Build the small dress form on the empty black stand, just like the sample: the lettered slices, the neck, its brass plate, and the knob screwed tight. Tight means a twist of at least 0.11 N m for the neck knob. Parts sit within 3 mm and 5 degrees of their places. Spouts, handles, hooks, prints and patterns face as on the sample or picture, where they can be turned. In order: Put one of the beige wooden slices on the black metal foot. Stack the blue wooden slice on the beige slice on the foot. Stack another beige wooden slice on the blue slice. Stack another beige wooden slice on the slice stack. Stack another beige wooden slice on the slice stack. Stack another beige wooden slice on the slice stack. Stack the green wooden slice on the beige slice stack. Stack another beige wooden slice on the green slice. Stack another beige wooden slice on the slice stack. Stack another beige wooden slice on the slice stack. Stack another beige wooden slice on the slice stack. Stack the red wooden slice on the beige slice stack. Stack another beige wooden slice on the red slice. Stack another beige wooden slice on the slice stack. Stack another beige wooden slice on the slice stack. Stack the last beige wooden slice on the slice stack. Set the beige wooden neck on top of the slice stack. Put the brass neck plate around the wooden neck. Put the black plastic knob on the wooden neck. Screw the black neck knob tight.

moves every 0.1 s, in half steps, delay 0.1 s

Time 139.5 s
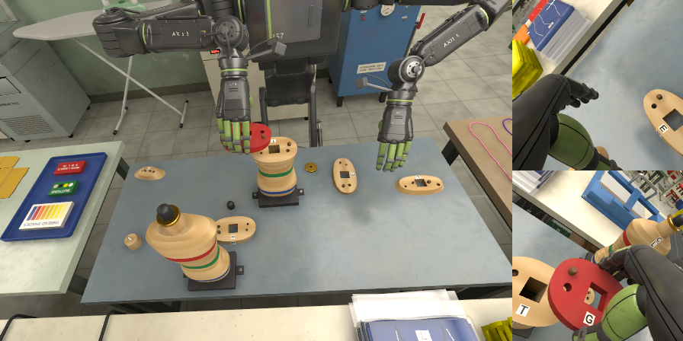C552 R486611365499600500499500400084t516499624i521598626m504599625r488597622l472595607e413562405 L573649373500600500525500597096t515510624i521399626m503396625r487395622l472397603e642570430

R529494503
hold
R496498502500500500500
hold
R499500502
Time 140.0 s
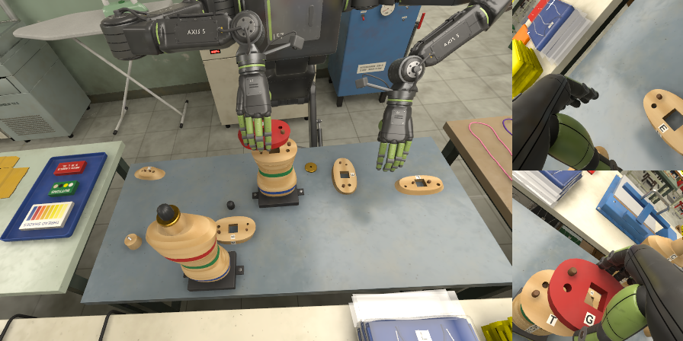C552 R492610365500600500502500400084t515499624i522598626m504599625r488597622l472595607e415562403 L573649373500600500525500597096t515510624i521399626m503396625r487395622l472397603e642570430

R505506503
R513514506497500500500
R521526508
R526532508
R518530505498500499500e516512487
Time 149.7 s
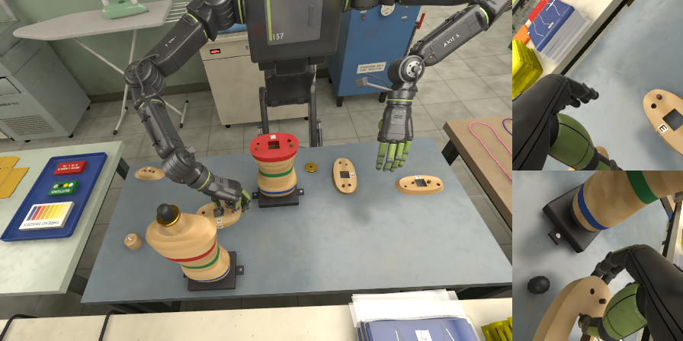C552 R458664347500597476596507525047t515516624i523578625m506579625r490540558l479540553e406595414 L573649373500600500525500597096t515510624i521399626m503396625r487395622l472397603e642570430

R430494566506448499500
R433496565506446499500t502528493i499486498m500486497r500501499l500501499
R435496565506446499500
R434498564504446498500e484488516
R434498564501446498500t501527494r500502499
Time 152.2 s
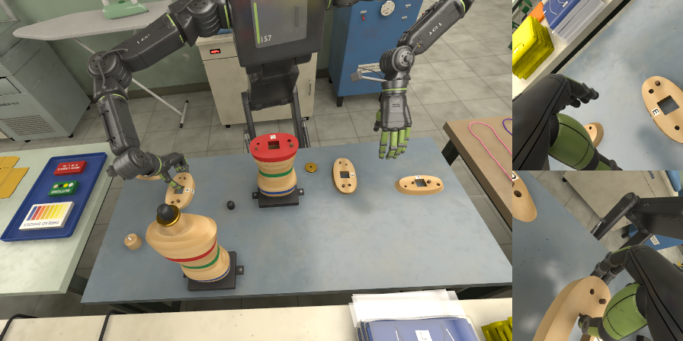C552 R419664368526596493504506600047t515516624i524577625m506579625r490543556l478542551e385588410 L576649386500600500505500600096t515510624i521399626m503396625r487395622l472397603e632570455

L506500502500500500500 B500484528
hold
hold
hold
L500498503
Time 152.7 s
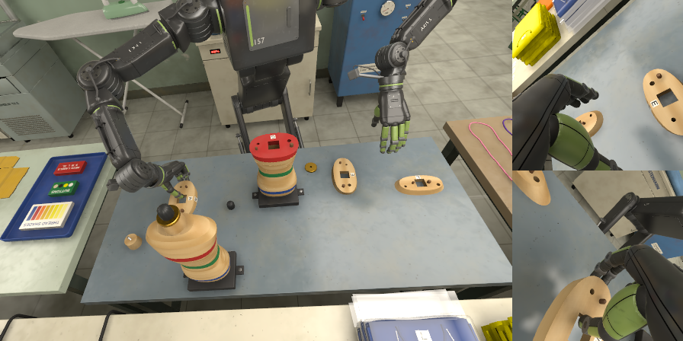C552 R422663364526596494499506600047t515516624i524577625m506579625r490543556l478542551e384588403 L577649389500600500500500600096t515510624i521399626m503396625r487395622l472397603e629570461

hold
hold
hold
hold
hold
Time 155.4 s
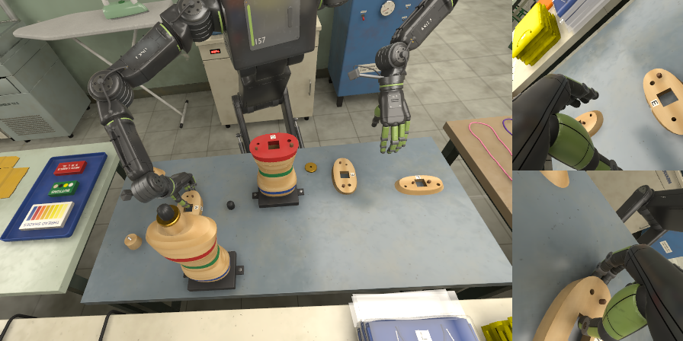C552 R421679364524597493499508600050t515514624i523578625m507580626r490543556l478542551e388595401 L577649389500600500500500600096t515510624i521399626m503396625r487395622l472397603e629570461

Rt500492500i500508500m500508500r500499502l500499501
Ri501509500r500497503l500499504
Rt500496500i501508500m500502500r500499505l500499503
R502494501i501506500r500499503l501499505
R502474501t500501500r500500502
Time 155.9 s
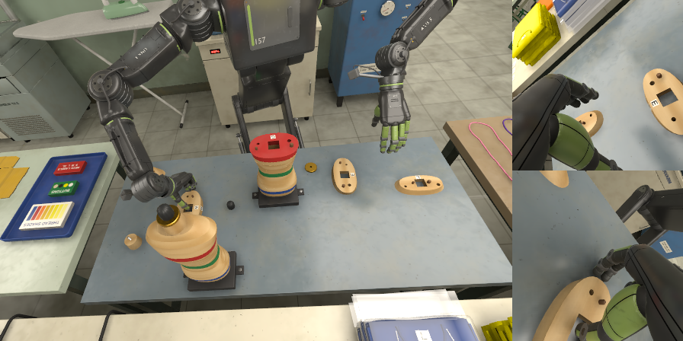C552 R422679364524597493499508600067t515507624i524590625m507586626r490541561l478540555e387594401 L577649389501600500500500600096t515510624i521399626m503396625r487395622l472397603e629570461

R500454500500502500500i500498500r500500502l501499504
R500448500504516501500i500495500r500500502
R502454497507532500500r500500502
R501470498510544500500r500500502l500500501
R501486498513552499500r500500502e493492507
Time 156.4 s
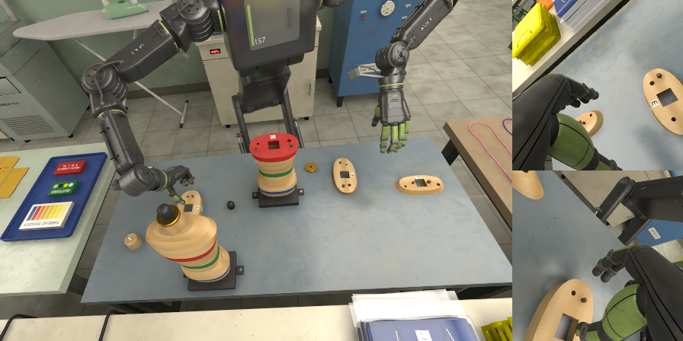C552 R422668363523597493520503598064t515507624i524586625m507586626r490541564l479539559e384591404 L577649389500600500500500600096t515510624i521399626m503396625r487395622l472397603e629570461

R501494498513556499500r500500502
R500492497513558499500
R500492500513558499500
R501494498512558501500
R501496498512556501500
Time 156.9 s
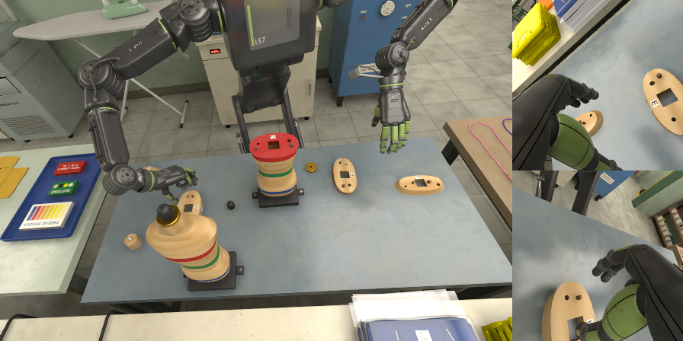C552 R422667362520598494568491572064t515507624i524586625m507586626r490541565l479539560e381589408 L577649389501600500500500600096t515510624i521399626m503396625r487395622l472397603e629570461

R501496498510556500500
R503494500510558500500
R501494498510558500500
R501496498510556500500
R501496498510556500500
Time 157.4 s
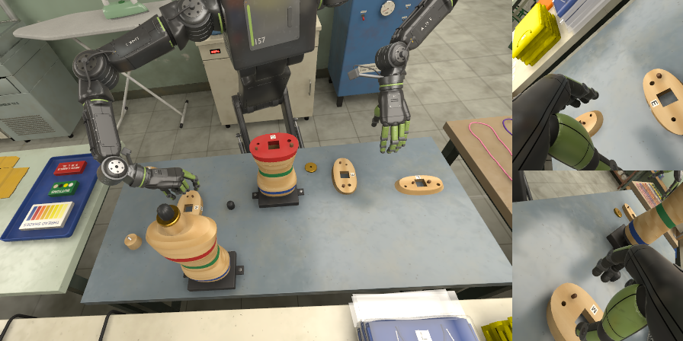C552 R422666361517598495596485525064t515507624i524586625m507586626r490541565l479539560e376585416 L577649389501600500500500600096t515510624i521399626m503396625r487395622l472397603e629570461

R502494497509558501500
R502496497507554500500
R502496501504532501500
R500498503502510501500
R502498501500502500500
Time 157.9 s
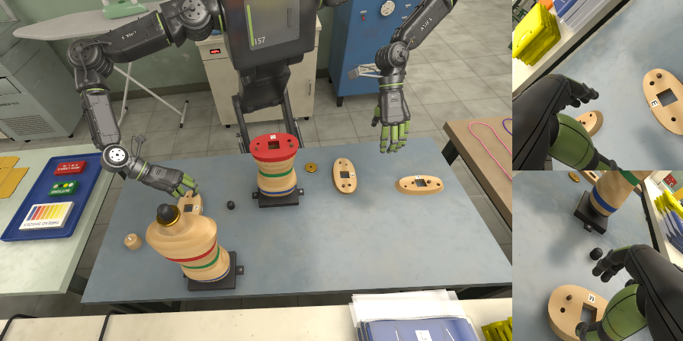C552 R422666361515599496598484488064t515507624i524586625m507586626r490541565l479539560e373581422 L577649389501600500500500600096t515510624i521399626m503396625r487395622l472397603e629570461

hold
R500498503500504500500
R502496501502524501500
R500496500506546502500
R501496498509556501500
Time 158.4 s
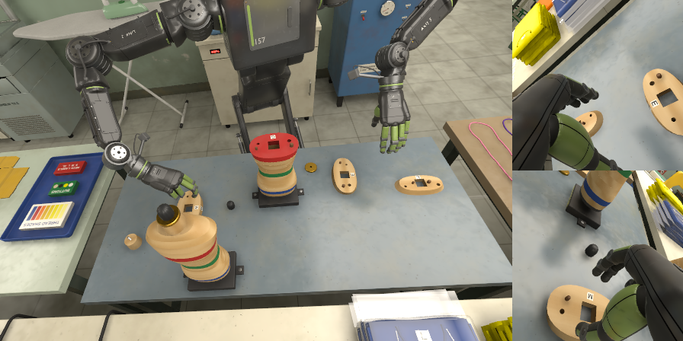C552 R422666360514599496594485469064t515507624i524586625m507586626r490541565l479539560e371579424 L577649389501600500500500600096t515510624i521399626m503396625r487395622l472397603e629570461

R502496497507558500500
R501498498506556502500
R501498498508552503500
R501496498506542502500
R501496498503530500500
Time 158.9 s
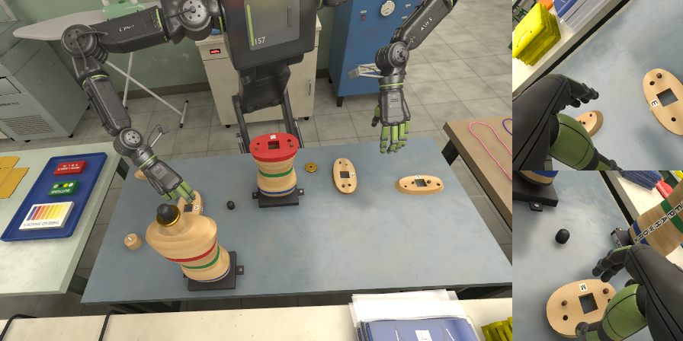C552 R422665359512599497568490428064t515507624i524586625m507586626r490541565l479539560e370575429 L577649389501600500500500600096t515510624i521399626m503396625r487395622l472397603e629570461

R500496500502524501500
R500498500502522501500
R500498500502522501500
R500498500502522501500
R500498500502524501500
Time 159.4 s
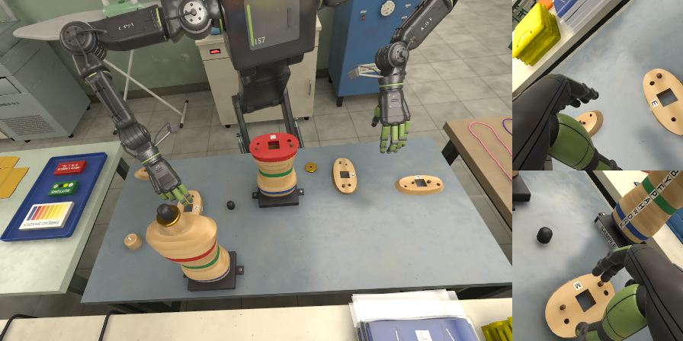C552 R422665359511599497554491416064t515507624i524586625m507586626r490541565l479539560e370573429 L577649389501600500500500600096t515510624i521399626m503396625r487395622l472397603e629570461

R501496498502524501500
R500496497502526501500
R500496497502526501500
R500496497502530501500
R502496497504542501500
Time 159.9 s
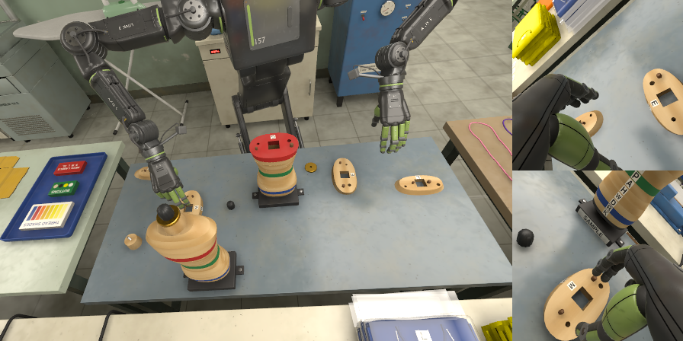C552 R422665359509600497530495405064t515507624i524586625m507586626r490541565l479539560e370574429 L577649389501600500500500600096t515510624i521399626m503396625r487395622l472397603e629570461

R502496497504554501500
R501496496503560502500
R501496496503560502500
R502496497503560502500
R502498497503560502500e516528460
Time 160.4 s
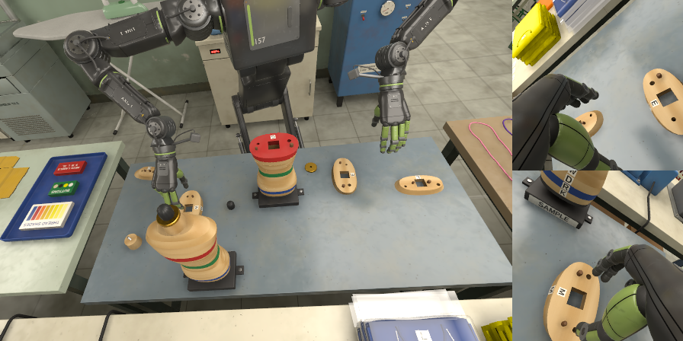C552 R422665357507600498477500403064t515507624i524586625m507586626r490541566l479539560e372580424 L577649389501600500500500600096t515510624i521399626m503396625r487395622l472397603e629570461

R502498497503560502500
R501496496503560502500
R501500498503558502500
R501498498503558502500
R501498498503560502500e533526452
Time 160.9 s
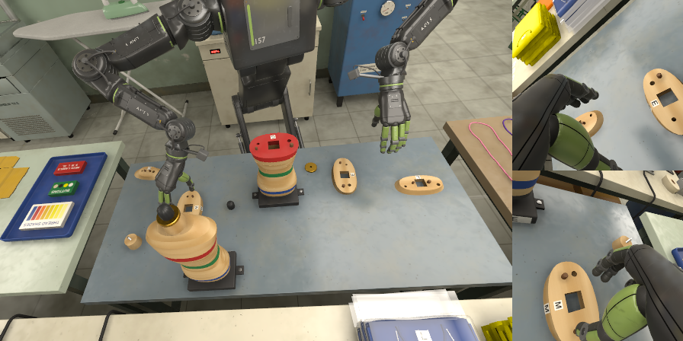C552 R422665356505600499429502430064t515507624i524586625m507586626r490541566l479539560e378588412 L577649389501600500500500600096t515510624i521399626m503396625r487395622l472397603e629570461

R501498496502560504500
R501498496502558504500
R502500497502556504500
R501500496502556504500
R501500496500552503500
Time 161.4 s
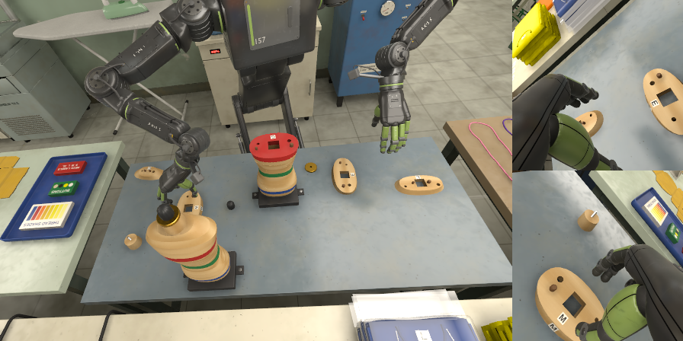C552 R422665354501600499402501479064t515507624i524586625m507586626r490541566l479539560e387594402 L577649389500600500500500600096t515510624i521399626m503396625r487395622l472397603e629570461

R501498498500538503500
R500498500502524501500
R500498500500512500500
hold
hold
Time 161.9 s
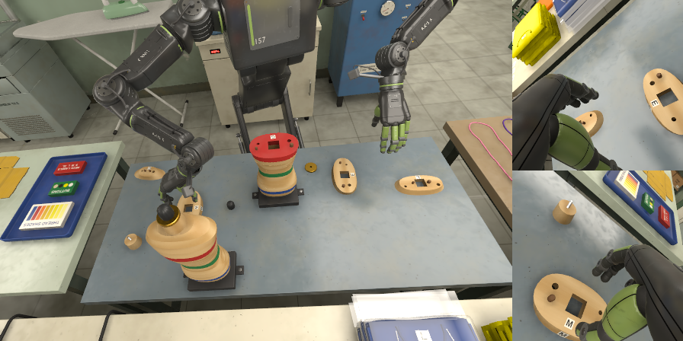C552 R422666353500600500400500500064t515507624i524586625m507586626r490541566l479539560e391597399 L577649389500600500500500600096t515510624i521399626m503396625r487395622l472397603e629570461

hold
hold
R499500502
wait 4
Rt500497500i499504501m499502500r500499503
Rt500490500i499510501m499508500r500497518l501497510
Rt500484499i498516499m498515500r497520547l500505533
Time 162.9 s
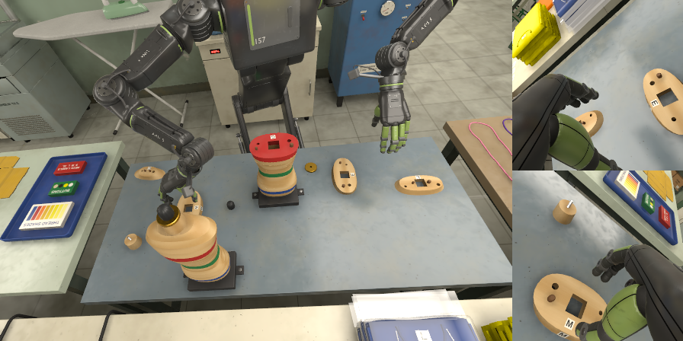C552 R422666353500600500400500499067t515506625i523589626m506587626r490540568l479539560e391597399 L577649389500600500500500600096t515510624i521399626m503396625r487395622l472397603e629570461

Rt500484499i498514498m498517500r496552552l496534547
Rr496565532l491563531
Rt500495499r500546508l493555509
Rr501518498l498529495
Rr501507499l501509496
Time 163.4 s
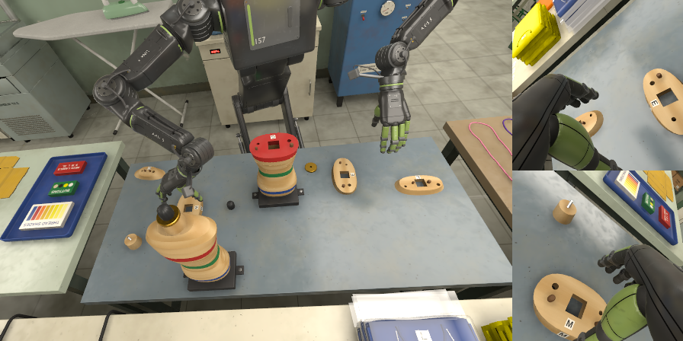C552 R422666353500600500400500499096t515488623i521606624m504606626r486600623l472593607e391597399 L577649389500600500500500600096t515510624i521399626m503396625r487395622l472397603e629570461

Rl500506497
hold
hold
hold
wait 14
R503516502t500501500i500499500r500499500l500499500e506504495
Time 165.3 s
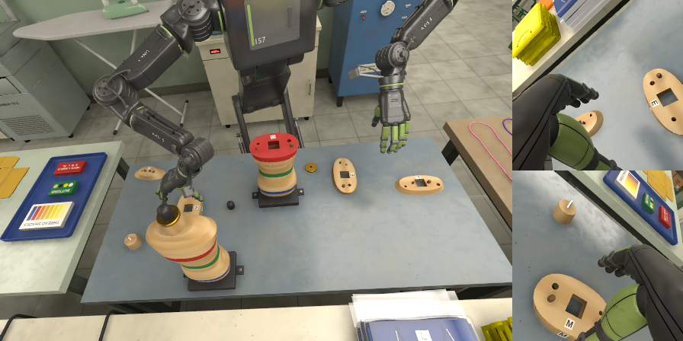C552 R422666353500600500400500499096t515488623i521606624m504606626r487607622l472605602e391597399 L577649389500600500500500600096t515510624i521399626m503396625r487395622l472397603e629570461

R507534505e511508491
R506544502e515518493
R502546501l500498501e515522496
R500542503
R500532503
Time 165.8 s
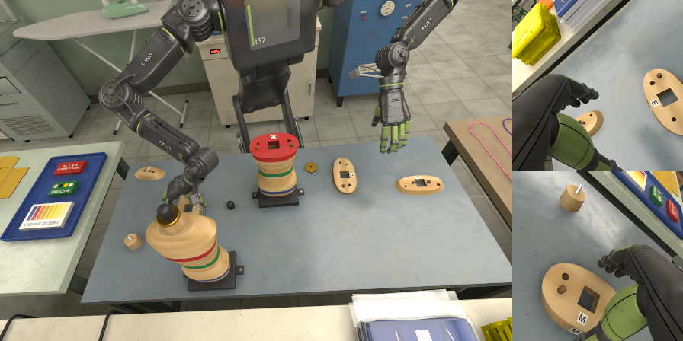C552 R423676353500600500400500499096t515489623i521605624m504606626r487606622l472602603e393600398 L577649389500600500500500600096t515510624i521399626m503396625r487395622l472397603e629570461

R500518503
hold
hold
R499496502
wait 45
Rt500502501i500499501m500499500r500499500l500500501 L499498502500502500500t500498500m501502500r500501500l500501500
Rt500517501i500484501m500489499r500489500l501489505 L492502497500510500500t500498501i500499500m501503501r500503500l500502501e501506498
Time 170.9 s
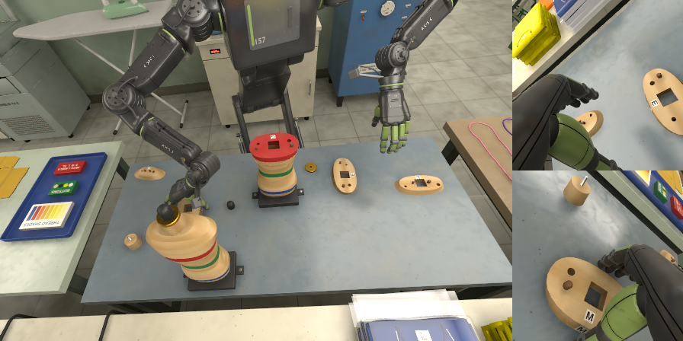C552 R423680353500600500400500499096t515489623i521605624m504606626r487606622l472602603e394602397 L577649389500600500500500600096t515510624i521399626m503396625r487395622l472397603e629570461

Ri500485501r500489500l500494503 L486508492500520500500e501514496
Rt500512500i500489500m500489500r500489500l500495502 L478514490500536500500m500501500
Rt500504501i500500501m500500501r500496500 L475516487500548500500
Rt501514502i499492502m500498501l500499501 L475516487500554500500e495496479
Rt501527500i499486501m500495500r500498500 L476514488502556501500e495500479
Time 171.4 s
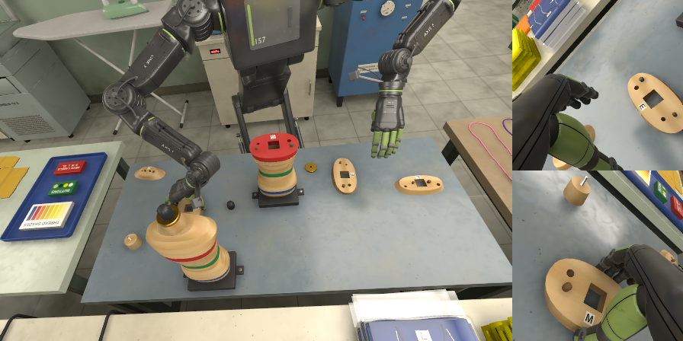C552 R423680353500600500400500499082t515499624i521596626m504596626r487594622l472594607e394602397 L572653386501600500530500595095t515508624i521398626m504398625r487398622l472399604e628571457

Rt501530499i499484501m500493500r500497500 L479512492502556501500e491492472
Ri500483501m500492500 L480510491499554502500
Ri500482501r501496500l500499500 L481510492499552502500e485496463
L481508492500550500500e493528478
R500488503t500529498 L480508493500552500500e494548484
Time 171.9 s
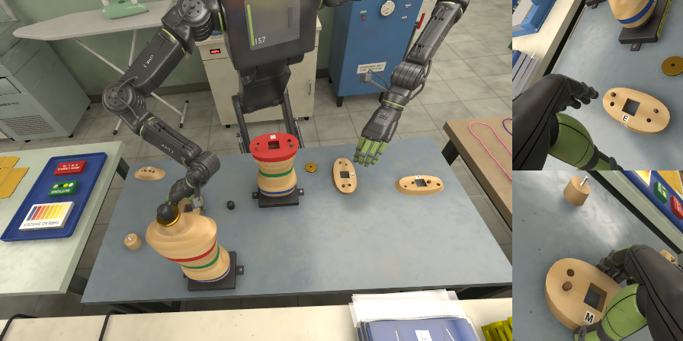C552 R423680353500600500400500499079t515502625i521595626m504596626r487594622l472593608e394602397 L567656383500600500569500572095t515508624i521398626m504398625r487398622l472399604e625570450

R500466503 L479510492499554502500e488546475
R500434500500498500500 L477512491499558502500e480540462
R500400500500496500500 L475510490499558502500e475536456
R500382500500490500500 L475512490499558502500e470534452
R500374500500478500500 L474514489499556502500e465526449
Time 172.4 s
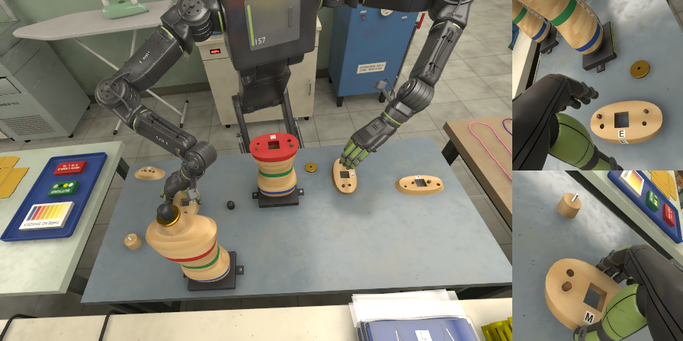C552 R423667353500600500400500498078t515502625i521595626m504596626r488594622l472593608e391597398 L562660380500600500596499529095t515508624i521398626m504398625r487398622l472399604e621581442

R500374500500468500500 L476514488499548502500
R502378501502462501500 L480512491500536500500
R502378501502458501500 L486508495498522499500
R502382501501454498500 L494502498497510500500
R508386503501452498500
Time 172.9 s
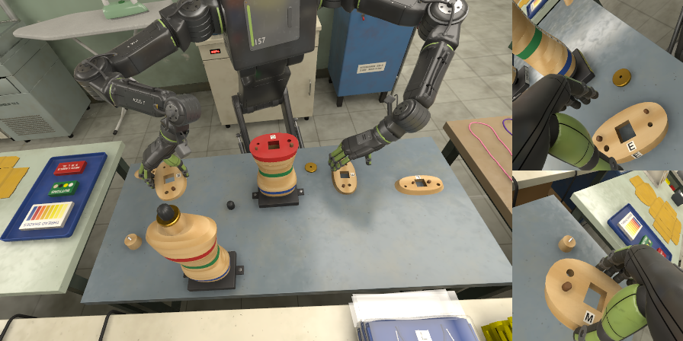C552 R423630353500600500407500463078t515502625i521595626m504596626r488594622l472593608e382582405 L555664377500600500599500490095t515508624i521398626m504398625r487398622l472399604e613587430

R520390507500452500500
R540402509500452500500
R567424512500450500500 L502500501
R589450516500450500500e526478462
R603476520501450498500e534478458 Le500500500
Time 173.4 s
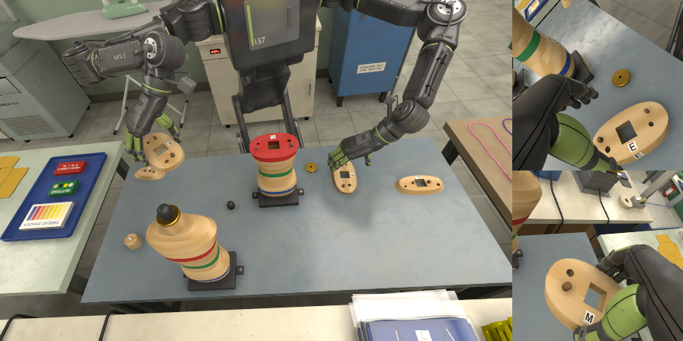C552 R434605355500600499434500425078t515502625i521595626m504596626r488594622l472593608e383575402 L555664377500600500599500489095t515508624i521398626m504398625r487398622l472399604e613587430

R609492522501452498500e538474456
R611500526500452500500e546476452
R614500526500454500500e553470449
R615504524501456498500e563472449
R617502525500458497500e573480448
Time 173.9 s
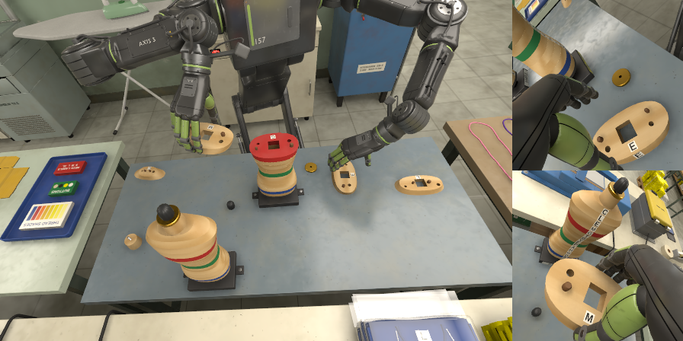C552 R464604361500600500473500404078t515502625i521595626m504596626r488594622l472593608e397567389 L556664376500600500599500489095t515508624i521398626m504398625r487398622l472399604e613587430

R617502525500462497500e580488448
R603502523500470500500
R580500519500480500500
R550500513501488498500
R520498507
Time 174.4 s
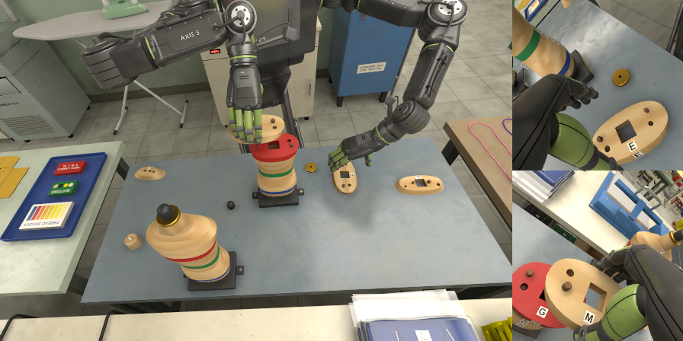C552 R490605367499600500501500400078t515502625i521595626m504596626r488594622l472593608e416565378 L556664376500600500599500489095t515508624i521398626m504398625r487398622l472399604e613587430

hold
R496498502
hold
hold
R507506500498500499500 L498520506500498500500
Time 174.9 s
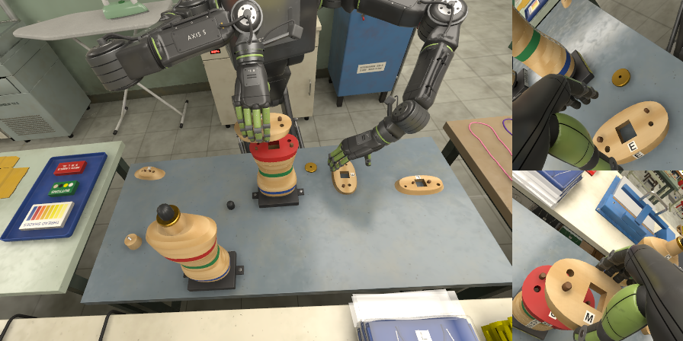C552 R491606367500600501503501400078t515502625i521595626m504596626r488594622l472593608e416565378 L556664377500600500599500489095t515508624i521398626m504398625r487398622l472399604e613587430

R516516499t499528498m501492499r500496500 L494544508
R523528499497500500500 L495560507501498498500
R524534500497500500500 L497562505500498500500e482532490
R519532501 L498554503
R509526501498500499500 L499540502
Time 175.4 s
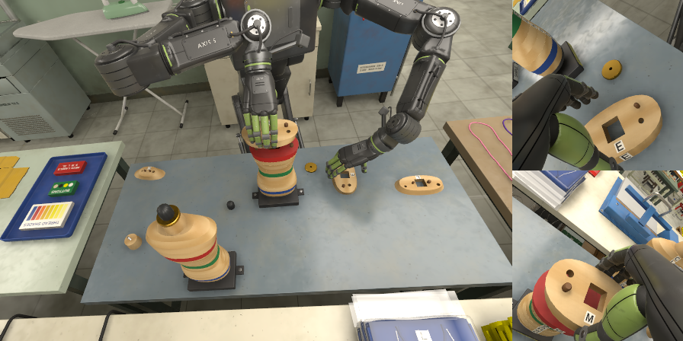C552 R496612366500600499503499400079t514502625i521595626m504596625r487594621l472593608e421569376 L555678378500600500600500491095t515508624i521398626m504398625r487398622l472399604e609595429

R502518501 L499520502
R498512503
R498512503t501528499r500495501 L499496502
R498514503
R498514503
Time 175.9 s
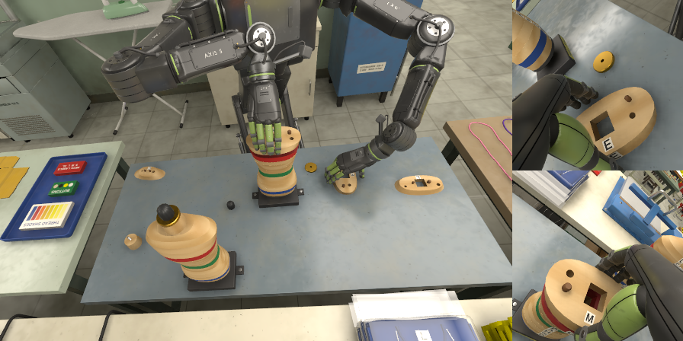C552 R497618366501600498502498400079t514502625i521595626m504596625r487594622l472593608e421572375 L555682378500600500600500491095t515508624i521398626m504398625r487398622l472399604e609597429

R498516503
R498522503
R499526504t502529499i499482501m500493500r500497500
hold
Rt502530498i499484500
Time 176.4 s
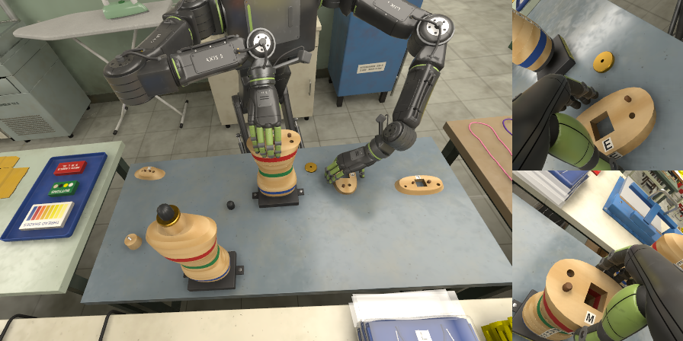C552 R497620366501600498502498400079t514501625i521595626m504596625r487594622l472593608e421574375 L555682378500600500600500491095t515508624i521398626m504398625r487398622l472399604e609597429

hold
hold
R499506504t501522500i500488502m500494501l500499501 Lt500494500i500504500m500506500r500506500l500501501
R499498504500500500500t500507501i500496501m500498500r500499500l500500501 Lt500488500i500510500m500512500r500512500l500505503
R500498503t500498500i500501500m500501500r500501500l500501500 Lt500489500i500510500m500512500r500512500l500507503
Rt500497500i500503500m500503500r500503500l500503499 Lt500490499i500509499m500512500r500511500l500509504
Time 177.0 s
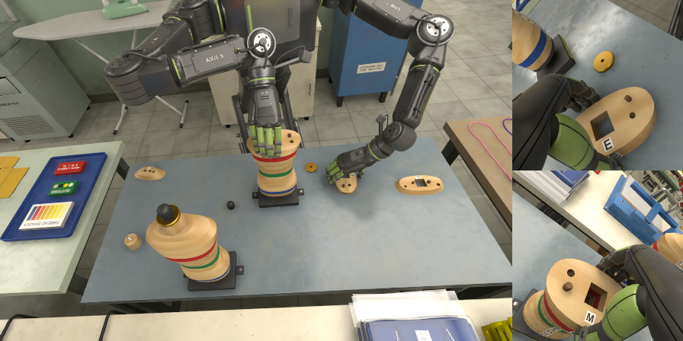C552 R497619366501600498502498400081t514500625i521596625m504597625r487595622l472592608e421573375 L555682378500600500600500491074t515498625i521408626m504409625r487409622l472404606e609597429

Rt500495500i500504500m500505500r500505500l500506497 Lt500499500i500508500m500501500r500505500l500507503
R499498504t501489499i500506500m500509500r500508500l501510495 Lt500490500i500501500m500501500r500501500
Ri500505499m500506500r501507500l500508496 Lt501478500i500504501m500503500
R499494502i500504499r501506500l499507496 Lt502470498i500509501m500506500
R499474502e497480500 Lt501474498i500512500m500508499r501505500
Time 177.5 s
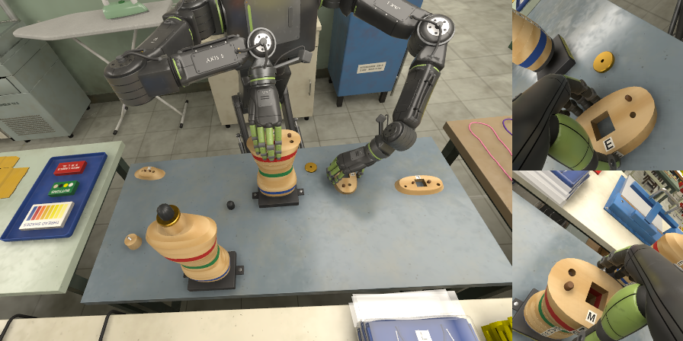C552 R497620366501600498502498400096t515489623i521604625m504605625r487604622l472602604e422573375 L555682378500600500600500491070t515494625i521409626m504409625r487412622l472411609e609597429

R494452501i500501500 L499496502i500515500m500511499l500502500
R466436496 L499478502
R435432489 L500452503t500475497
R402452483 L498418503500498500500e520450507
R382478481 L498392503501492498500e525434510
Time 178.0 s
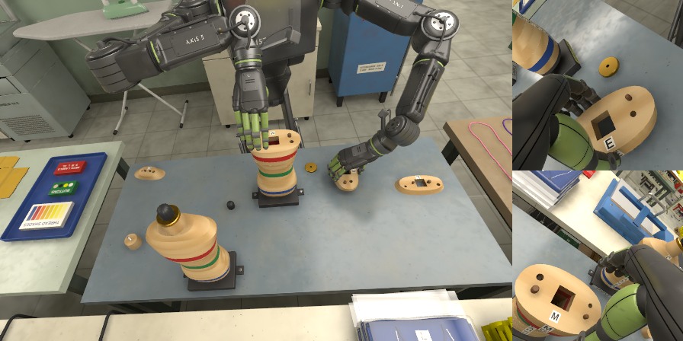C552 R485605364501600498502498400096t515488623i521605624m504605625r488606622l472601604e407566382 L555672378499600500600501492069t516494625i521410626m504410626r488413622l472413609e612591430

R372492481 L499380502501480498500e530430521
R372498481 L500382503500468500500e532434532
R374502481502500501500 L500384503500460500500e529434535
R378508479502498501500 L502388504500456500500e524438536
R386530482500490503500 L502396504503454500500e518438534
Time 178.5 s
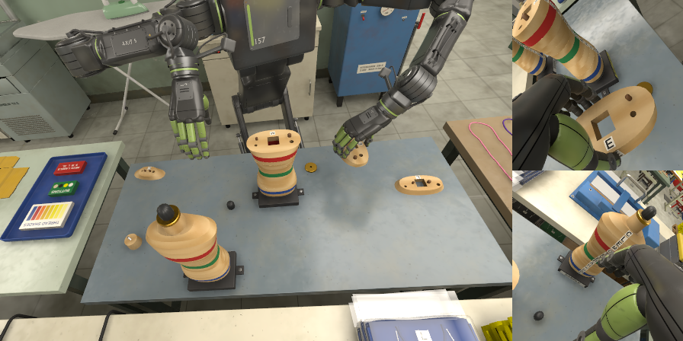C552 R451606358502600499503499400096t515488623i521605624m504605625r488606622l472601604e378571410 L555640378500600499598500522069t516494625i521410626m504410626r488413622l472413609e620572439

R401558485500480503500 L502398501502450501500e515438537
R431588491500472503500 L500400503500448500500e509438536
R462606498500466503500 L499400502500448500500e503434531
R490616510502464501500 L487406498501448498500
R504616525502464501500 L473414493503448500500
